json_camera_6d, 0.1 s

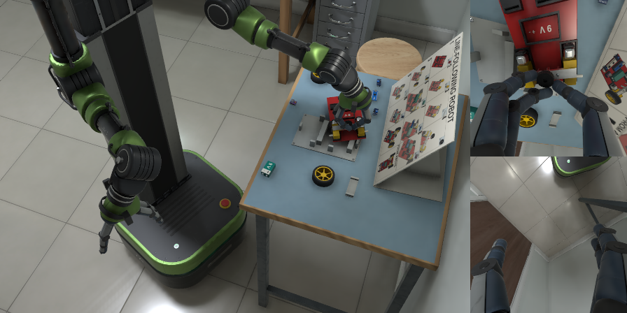R -251 182 1230, 5 60 80, 82 -48 32, 126, tips 0 -75 146, 12 74 147, -12 74 147. L 344 -94 1532, 5 61 79, 97 17 -19, 9, tips 0 14 143, 12 -25 148, -12 0 140. Base. Camera 2059, -5 -60 -80
{"right": {"position": [-0.251, 0.182, 1.230], "rotation": [-0.576, -0.636, 0.514, 0.816, -0.482, 0.318], "gripper": 0.126, "thumb": [0.000, -0.075, 0.146], "index": [0.012, 0.074, 0.147], "middle": [-0.012, 0.074, 0.147]}, "left": {"position": [0.344, -0.094, 1.532], "rotation": [0.247, -0.778, 0.578, 0.968, 0.170, -0.186], "gripper": 0.009, "thumb": [0.000, 0.014, 0.143], "index": [0.012, -0.025, 0.148], "middle": [-0.012, 0.000, 0.140]}, "base": [0.000, 0.000, 0.000]}

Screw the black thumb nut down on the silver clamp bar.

{"right": {"position": [-0.252, 0.182, 1.230], "rotation": [-0.576, -0.636, 0.514, 0.816, -0.483, 0.318], "gripper": 0.126, "thumb": [0.000, -0.075, 0.146], "index": [0.012, 0.074, 0.147], "middle": [-0.012, 0.074, 0.147]}, "left": {"position": [0.344, -0.094, 1.532], "rotation": [-0.227, -0.768, 0.599, 0.973, -0.209, 0.101], "gripper": 0.025, "thumb": [0.000, 0.023, 0.145], "index": [0.012, -0.027, 0.147], "middle": [-0.012, -0.016, 0.145]}, "base": [0.000, 0.000, 0.000]}
